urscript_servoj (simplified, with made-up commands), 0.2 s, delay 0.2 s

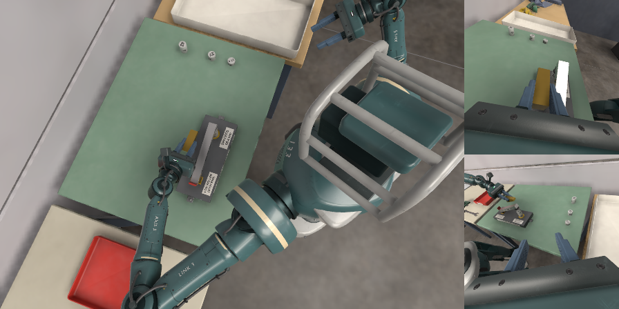R joints 2 47 39 127 -72 98 -29, 339 -297 293, 39 74 -55, 89 -46 1, 54. L joints 54 91 -83 128 -46 19 -71, 375 219 139, 43 -75 -50, -86 -50 1, 26. Torso joints 457. Base. Camera 88 266 1027, 18 -15 -97, -64 -76 0
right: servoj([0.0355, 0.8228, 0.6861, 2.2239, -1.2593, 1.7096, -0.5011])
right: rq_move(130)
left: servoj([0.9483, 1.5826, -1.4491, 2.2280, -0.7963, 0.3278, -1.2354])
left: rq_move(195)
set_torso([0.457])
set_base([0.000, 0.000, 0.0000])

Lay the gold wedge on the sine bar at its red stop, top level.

right: servoj([0.0406, 0.8277, 0.6834, 2.2216, -1.2576, 1.7091, -0.4974])
left: servoj([1.1513, 1.8475, -1.8524, 2.2839, -0.2291, 0.4565, -1.9932])
left: rq_move(220)
set_torso([0.455])
